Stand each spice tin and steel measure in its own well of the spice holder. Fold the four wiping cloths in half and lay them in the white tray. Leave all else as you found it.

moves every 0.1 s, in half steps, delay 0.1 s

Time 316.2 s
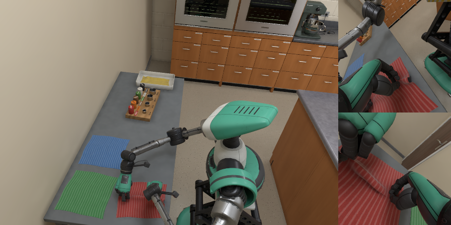C538 R460787445498600497489497401000t516541622i523550624m506558623r490543556l478542551e525752523 L500780440500600500489500401000t516459623i523444625m507445624r490457556l478458551e536730344

hold
R500500500i499495499
R500498503m500499500
R501496504
R501492504t501504499m500499500
R500488500t500494503i501501501m500503502r500498505l501498504
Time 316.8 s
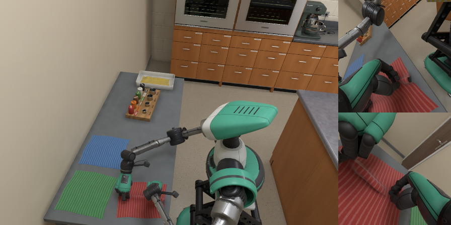C538 R460787445498600497489497401000t515541622i523549625m506555623r490543556l478542551e525752523 L500780441500600500489500401000t516459623i523444625m507445624r490457556l478458551e536730344

R500490500t500498503i501498500m500499502r500497511l501497509
Rt500500502
Rt500505500m500496500
Rt500506500m500495500r500500501
Rt501500500i500505501m500501500
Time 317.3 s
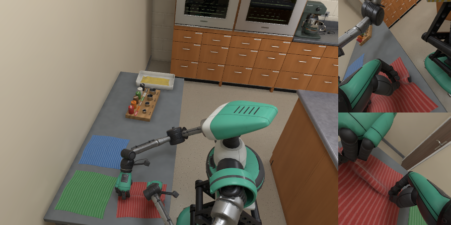C538 R460785445498600497489497401000t515539625i524548625m506554625r490540566l479539559e524751523 L500780441500600500489500401000t516459623i523444625m507445624r490457556l478458551e536730344

R500496500t501493500i500512501m500508500 L500498500
R500492500t500487499i500516500m500514500 L500496500
R500488500t500483499i500516500m500517500 L500494500
R500486500t500482500i500519500m500517500 L500492500
R502486499t500486500i500515500m500513500 L500492500
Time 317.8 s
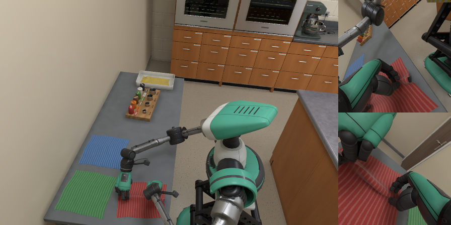C538 R460784445498600497489497401021t515528624i524564626m506566625r490540566l479539560e524750523 L500779441500600500489500401000t516459623i523444625m507445624r490457556l478458551e536730344

R502486499m500508500 L502492499
R502488499501500502500 L502490499
R502488499 L502488499
R502490499501500502500 L500486500
R500490500501500502500 L499484498
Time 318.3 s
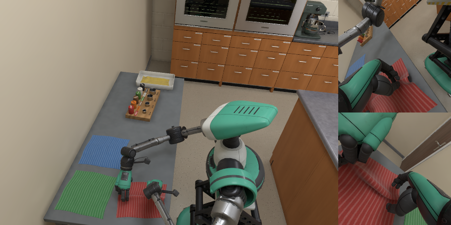C538 R460780445497600498489498401049t515515624i524579626m506579625r490540566l479539560e524749524 L500777440500600500489500401000t516459623i523444625m507445624r490457556l478458551e536729344

R502490499501500502500 L499484498
R502490499501500502500 L500486497
R502492499501500502500 L502488499
R500494497501500502500 L502490499
R500494497501500502500 L502492499
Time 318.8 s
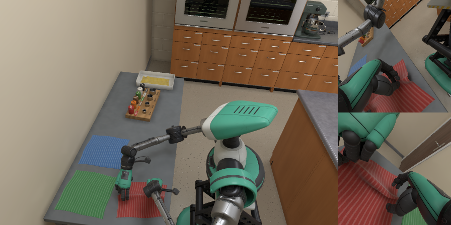C538 R461778445496600499489498401050t515515624i524579626m506580625r490540566l479539560e523749524 L500773440500600500489500401000t516459623i523444625m507445624r490457556l478458551e536728344

R502496499 L499492498
hold
L500498500
hold
hold
R500504500
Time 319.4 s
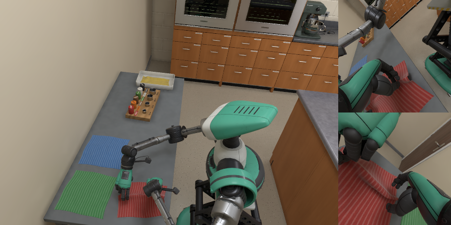C538 R461777445495600499489499401050t515515624i524579626m506580625r490540566l479539560e523748524 L500772439500600500489500401000t516459623i523444625m507445624r490457556l478458551e536727344

R500510500
R502518499
R502522499
R500524497498500501500
R500522497
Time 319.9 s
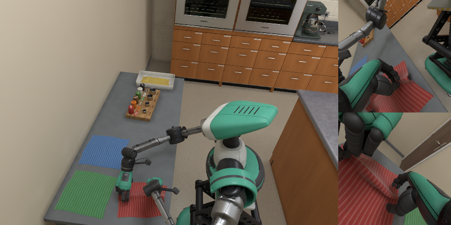C538 R461781444495600499489499401050t515515624i524579626m506580625r490540566l479539560e524750524 L500772439500600500489500401000t516459623i523444625m507445624r490457556l478458551e536727344

R502520499
R502518499
R502514499
R500508500
R500504500
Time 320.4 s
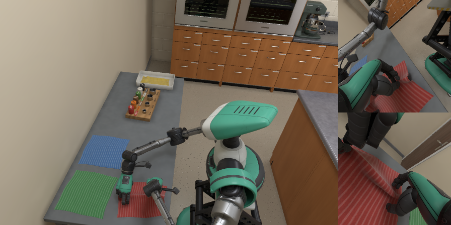C538 R461786444495600499489498401050t515515624i524579626m506580625r490540566l479539560e525752523 L500772439500600500489500401000t516459623i523444625m507445624r490457556l478458551e536727344

R500502500499500498500
hold
hold
hold
Rt500504500i500497500m500497500
Rt500506500i500495500m500495500
